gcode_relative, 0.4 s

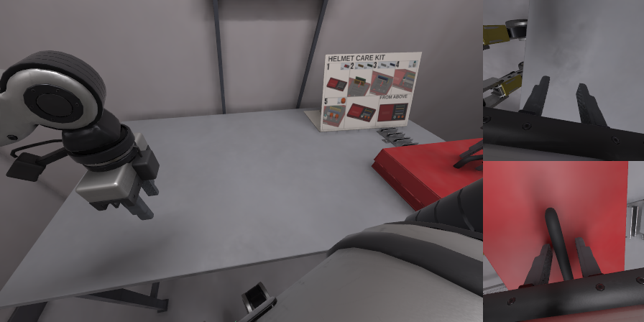R 82 -772 97, 13 -5 -99, 93 -34 14, 35. L 341 39 142, 0 0 -100, 95 -32 0, 41. Base. Head -28 45. Camera 112 -39 415, 62 -34 -70, -48 -88 0

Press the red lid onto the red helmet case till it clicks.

T1 G91 G1 X-5.5 Y1.9 Z58.7 A0.0 B0.0 C0.0 S60.4
